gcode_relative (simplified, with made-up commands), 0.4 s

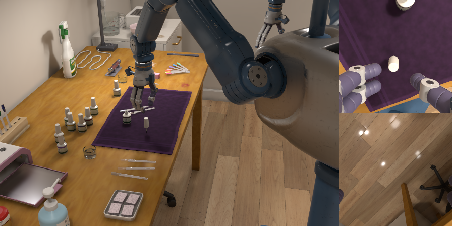R 626 -423 191, 0 1 -100, -2 100 1, 126, tips 0 -75 146, 12 74 147, -12 74 147. L 533 286 119, 0 0 -100, 34 -94 0, 35, tips 0 27 146, 12 -25 146, -12 -25 146. Camera -604 894 801, 74 -46 -49, -54 -84 -1

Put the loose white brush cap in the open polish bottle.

T2 G91 G1 X-1.6 Y-1.3 Z-36.7 A0.0 B0.0 C0.0 S32.6
T2 M100 (thumb) 0.0 -0.5 0.1
T2 M100 (index) 0.0 1.4 0.1
T2 M100 (middle) 0.0 1.4 0.1
